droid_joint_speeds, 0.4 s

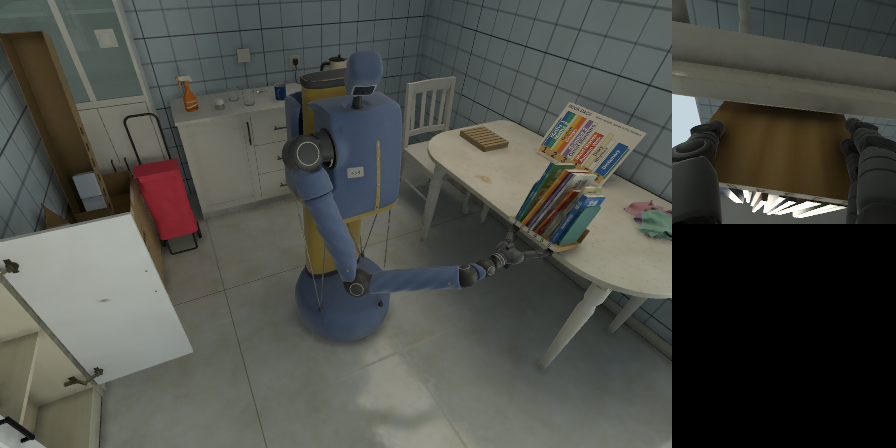R joints 29 -7 -58 85 -28 8 -68, 570 584 769, -3 98 21, -100 -1 -8, 152, tips 0 -91 177, 15 90 178, -15 90 179. Torso joints 493. Base. Camera 1187 -648 1754, -68 34 -64, 44 90 1

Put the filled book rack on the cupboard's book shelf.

[0.00, 0.00, 0.00, 0.01, 0.00, -0.01, 0.01, 0.00, 0.000, -0.003, 0.000, 0.000, 0.000, 0.000, 0.000, 0.000, 0.000, -0.001, 0.000, 0.000, 0.000]
